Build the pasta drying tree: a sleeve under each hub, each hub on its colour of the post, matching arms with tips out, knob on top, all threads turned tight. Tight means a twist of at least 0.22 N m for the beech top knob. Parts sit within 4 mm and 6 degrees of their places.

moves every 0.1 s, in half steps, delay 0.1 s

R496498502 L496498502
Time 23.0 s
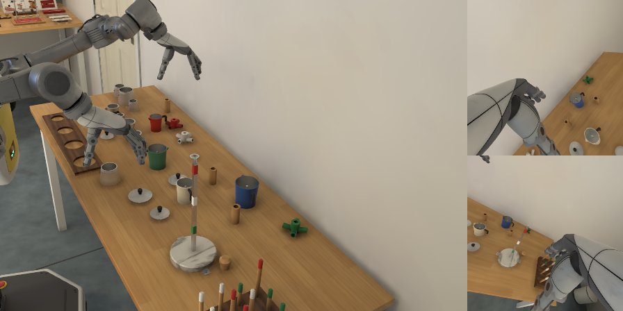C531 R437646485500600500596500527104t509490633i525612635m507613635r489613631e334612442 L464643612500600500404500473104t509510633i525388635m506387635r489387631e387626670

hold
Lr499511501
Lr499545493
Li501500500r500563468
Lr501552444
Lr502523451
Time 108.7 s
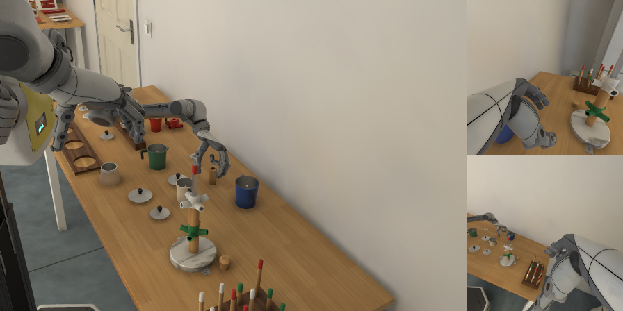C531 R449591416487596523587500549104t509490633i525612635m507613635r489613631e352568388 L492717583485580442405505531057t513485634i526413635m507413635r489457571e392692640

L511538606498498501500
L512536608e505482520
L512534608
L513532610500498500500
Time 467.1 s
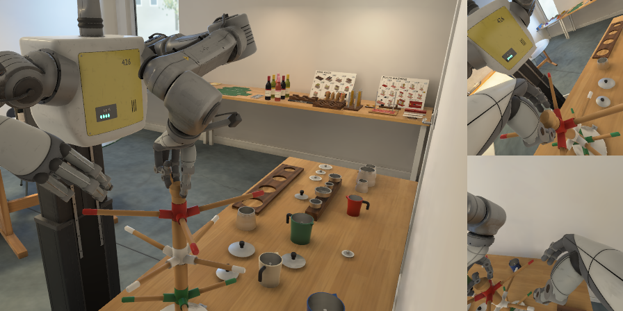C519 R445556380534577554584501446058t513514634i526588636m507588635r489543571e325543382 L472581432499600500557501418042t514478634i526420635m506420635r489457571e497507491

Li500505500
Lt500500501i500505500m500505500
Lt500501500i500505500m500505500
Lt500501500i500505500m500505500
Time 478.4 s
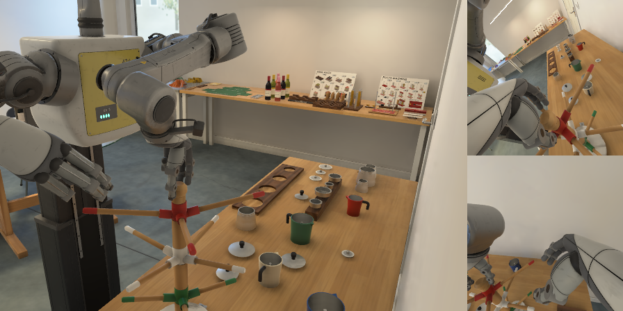C519 R445556380534577554584501446058t513514634i526588636m507588635r489543571e325543382 L472581433499600500487500401058t513486634i526413635m507413635r489457571e491507486

L500446506498498500500e484448503
L499436508496494498500e483438507
L502442526494486496500e504446522
L510462557492476495500e537456547
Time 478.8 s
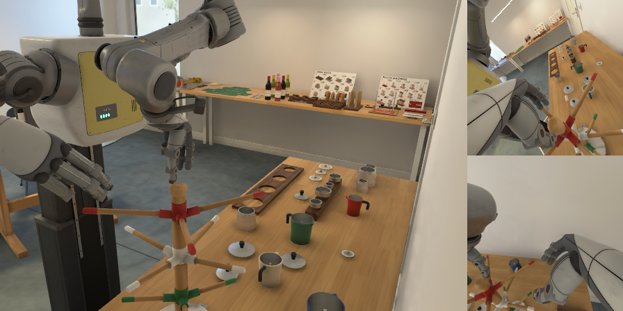C519 R445556380534577554584501446058t513514634i526588636m507588635r489543571e325543382 L473570433501600499490499401057t513486634i526413635m507413635r489457571e490498488

L518478585492468497500e558458566
L523480602496466500500e563460577
L523474606500468502500e557460580
L519466604502468504500e551464582
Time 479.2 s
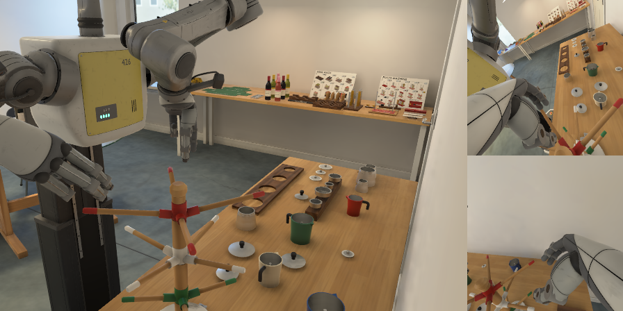C519 R446556380534577554584501446058t513514634i526588636m507588635r489543571e325543382 L476565450504600494511494401057t513486634i526413635m507413635r489457571e500487501

L512466587504468504500e545478573
L508470565508470507500e536496555
L505480540508476507500e524506532
L505490520508482505500
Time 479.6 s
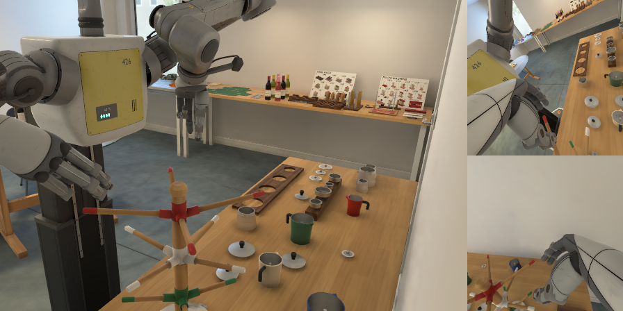C519 R445556380534577554584501446058t513514634i526588636m507588635r489543571e325543382 L478559466501600497532497405057t513486634i526413635m507413635r489457571e509481517

L501496508506488502500
hold
hold
hold
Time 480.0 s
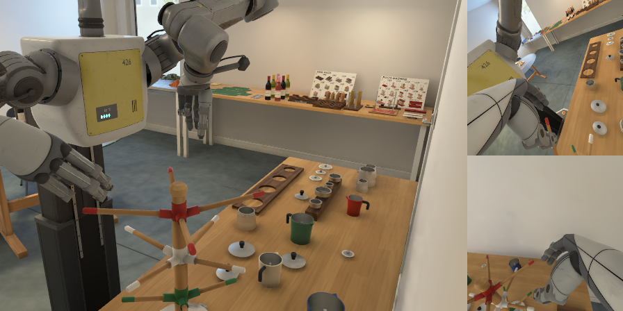C519 R446556380534577554584501446058t513514634i526588636m507588635r489543571e325543382 L479558467500600500539500408057t513486634i526413635m507413635r489457571e511482519

hold
hold
hold
hold
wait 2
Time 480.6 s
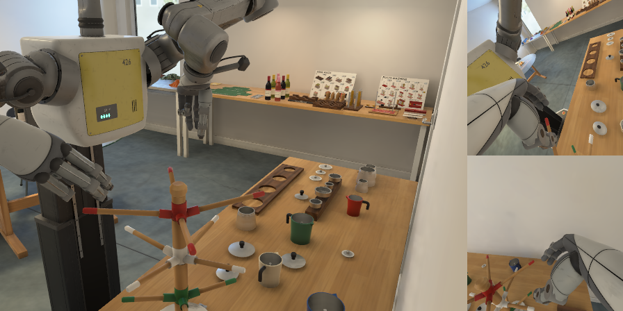C519 R445556380534577554584501446058t513514634i526588636m507588635r489543571e325543382 L479558467500600500538500408057t513486634i526413635m507413635r489457571e511482519

L496498504
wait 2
L500500504
L502500502t500499500i500501500m500501500
L511510493498500496500t501495500i500505500m500504500
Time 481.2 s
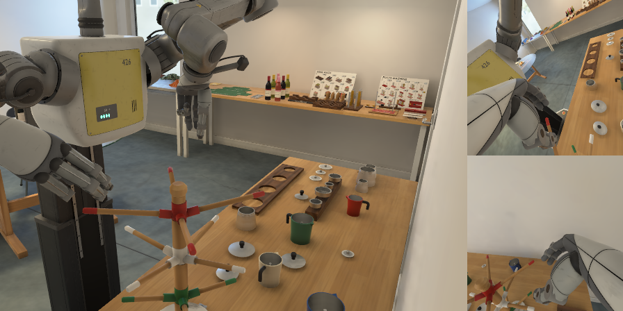C519 R445556380534577554584501446058t513514634i526588636m507588635r489543571e325543382 L478558467500600500538500408057t513486634i526413635m507413635r489457571e511482519

L522522477499500492500t501492500i500508500m500508500
L539536463499502490500t502490500i500510500m500510500e491526461
L555544452501502488500t500498500i500501500m500501500e487536453
L568546449503504488500t501485497i499507499m500506498r500500498e487544453
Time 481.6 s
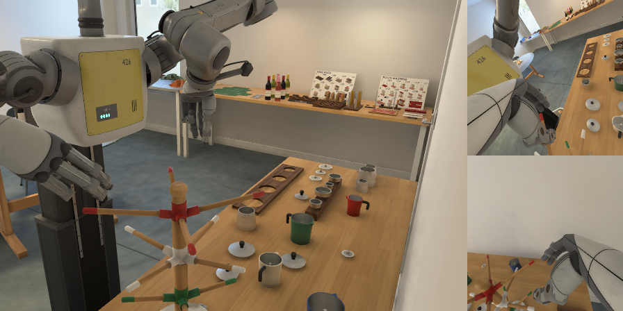C519 R445556380534577554584501446058t513514634i526588636m507588635r489543571e325543382 L483563462504600500538498407042t514478634i526421635m507420635r489457571e510485515

L572544449503504490500t500501500i500502500m500502500r500499500e485550451
L575538453503506490500t500499501i500504501m500504501r500500501e485550453
L575534457503508488500i500499501m500500501r500500501e481552451
L569530463503508486500t501483496i499508498m500507498r500500499e477548452
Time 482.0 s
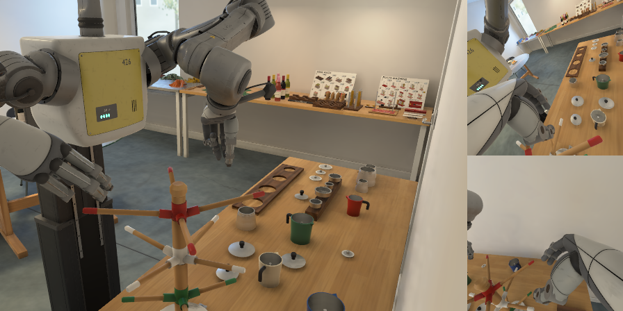C519 R446556380534577554584501446058t513514634i526588636m507588635r489543571e325543382 L498572451510599503535499406034t515474634i525424635m507424635r489456571e508495506

L558528468505508486500t500499500i500502500m500501500r501500500e473544456
L539520481505508488500t500495499i500503500m500502500r501500500
L519514491503508490500t499507502i501497501m500498501r500500501
L506506500
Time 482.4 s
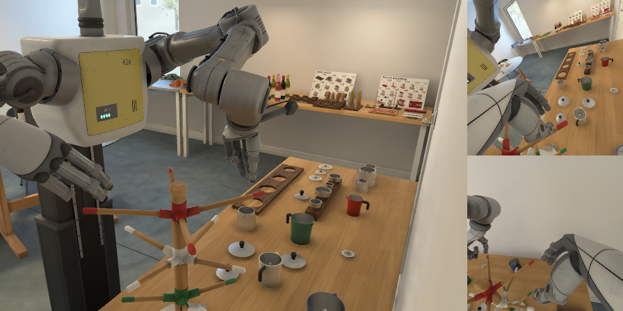C519 R445556380534577554584501446058t513514634i526588636m507588635r489543571e325543382 L511578444518598506530500405025t515469633i525428635m507427635r490457571e504503498

L502500504500502496500
hold
hold
hold
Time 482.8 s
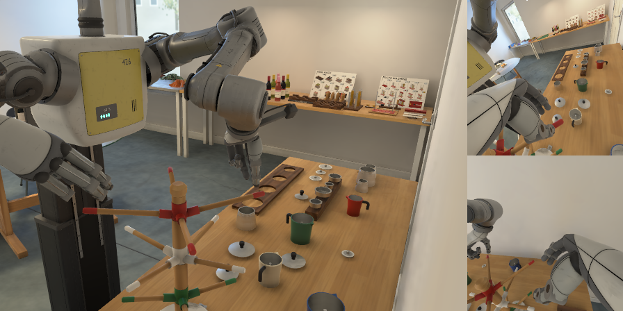C519 R445556380534577554584501446058t513514634i526588636m507588635r489543571e325543382 L512579444521598506528500404030t515472634i526426635m507426635r489456572e503504497

L500520502
L504542504
L503552508500498502500
L503546510498496502500e501528492
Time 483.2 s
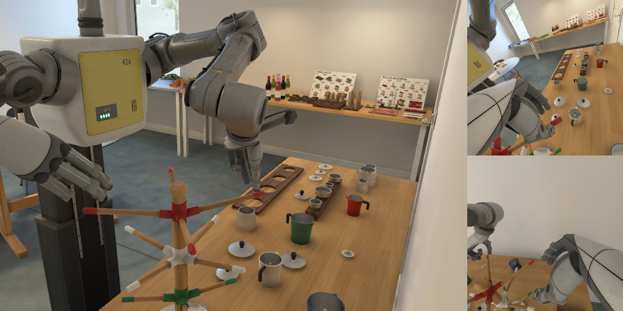C519 R445556380534577554584501446058t513514634i526588636m507588635r489543571e325543382 L513583444521598506528500404030t515472634i526426635m507426635r489456572e503507496

L497528514498492500500e500514496
L493508520500490500500
L493498520500490500500
L495498516500490500500
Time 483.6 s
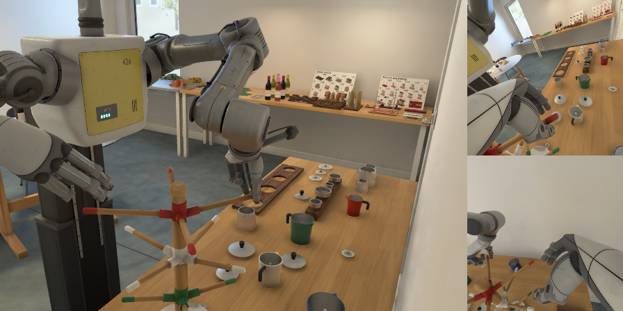C519 R446556380534577554584501446058t513514634i526588636m507588635r489543571e325543382 L513590446520598507533500406030t515472634i526426635m507426635r489456572e505510497

L495498514500492500500
L495498514500492500500
L495498514498492500500
L495498516500492500500
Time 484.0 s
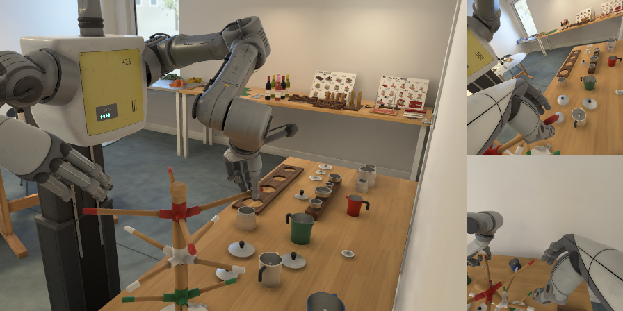C519 R445556380534577554584501446058t513514634i526588636m507588635r489543571e325543382 L512590448520598508539500408031t515473635i526426635m507426635r489456572e506509499

L495498516500492500500
L495498516500494500500t501496499
L497498512500496500500
Lt501493499
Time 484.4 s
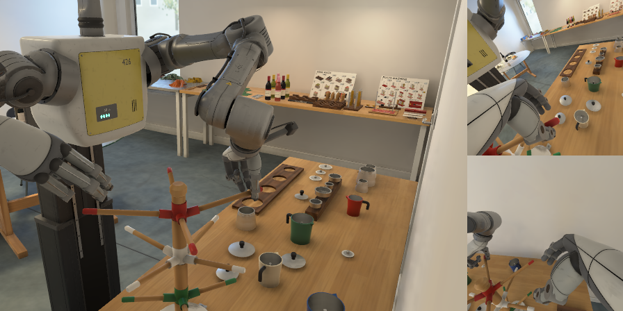C519 R445556380534577554584501446058t513514634i526588636m507588635r489543571e325543382 L511590450520598509543500410035t514477635i526426635m507426635r489456572e508508501

Lt502491499
Lt502490498
Lt502489498
L497496510500498500500t502488498
L495496512500496500500
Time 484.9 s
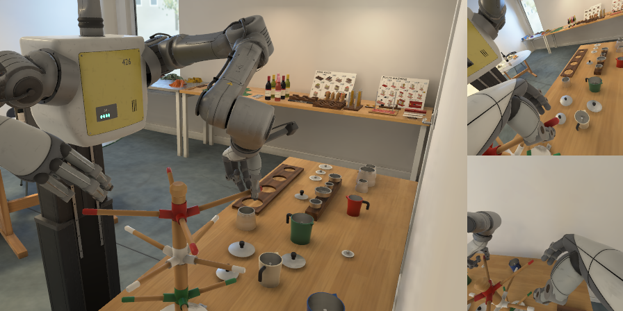C519 R445556380534577554584501446058t513514634i526588636m507588635r489543571e325543382 L511590450519598510544500410034t514476634i526426635m507426635r489456572e508508501

L495496514500494500500t502488498
L495498514t502487498
L495496514t503486498
L495496512t503485498
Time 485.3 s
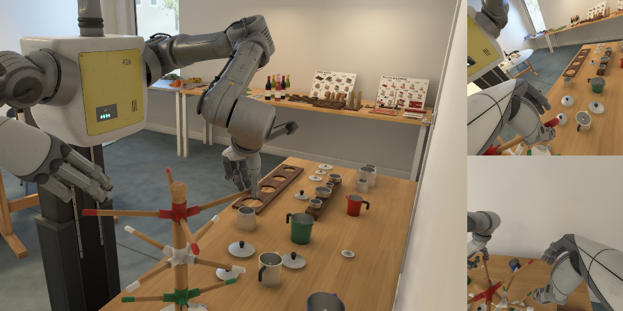C519 R446557379534577554584501446058t513514634i526588636m507588635r489543571e325543382 L510590451519598510547500412035t514477635i526426635m507426635r489456572e509508502

Lt503483497
Lt503482497
L497498510498498500500t503481497
L495498512t504481496
L495496514500496500500t504481496
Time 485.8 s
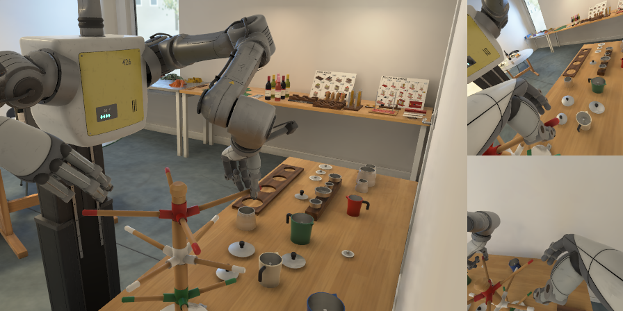C519 R446557379534577554584501446058t513514634i526588636m507588635r489543571e325543382 L510590451519598510548500412034t514476635i526426635m507426635r489456572e509508502

L495496514t504480496
hold
Lt504479495
hold
L497496510t504478495
L500496502500506500500
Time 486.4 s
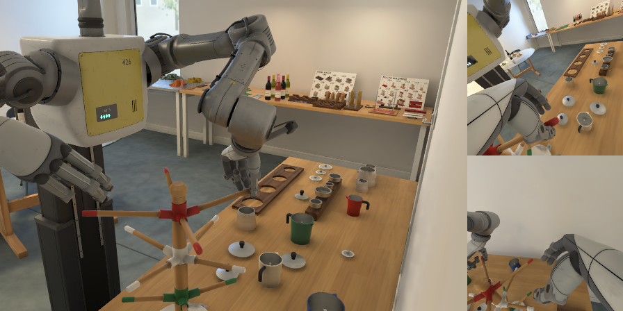C519 R446557379534577554584501446058t513514634i526588636m507588635r489543571e325543382 L510590452519598511549500413033t514475635i526426635m507426635r489456572e509508503

L502494494500514500500t504478494
L507488488500518500500
L507476488498516500500e481494481
L504450500494510498500e492466501
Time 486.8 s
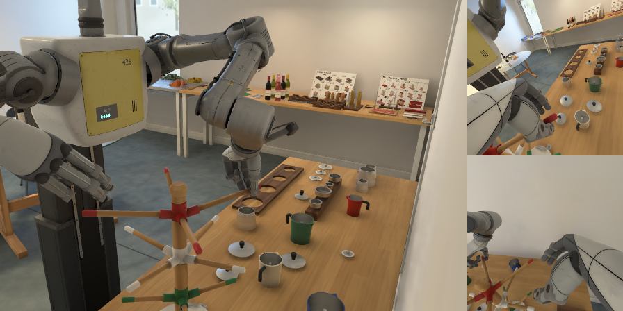C519 R446556380534577554584501446058t513514634i526588636m507588635r489543571e325543382 L511589450519598510542501409026t516468633i526426635m507426635r489456572e508509500

L498430524492504495500t502488497e508446527
L496444562490500495500t501497499e530442556
L494474594492498497500t498513504e543450579
L492494610t497516504e542460583
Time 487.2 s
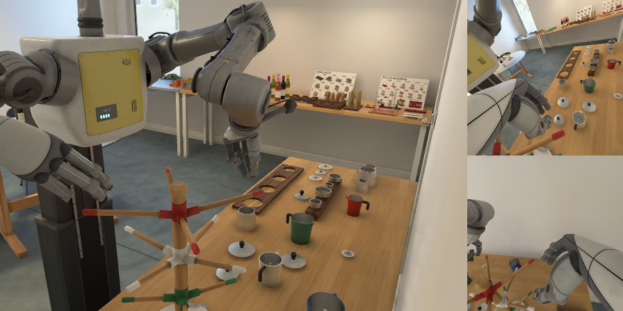C519 R445556380534577554584501446058t513514634i526588636m507588635r489543571e325543382 L511579453522597504538495408013t518455630i526426635m507426635r489456572e510499507

L488502609t498513503
L487504597506500502500
L486504583508500505500
L488502559510502505500
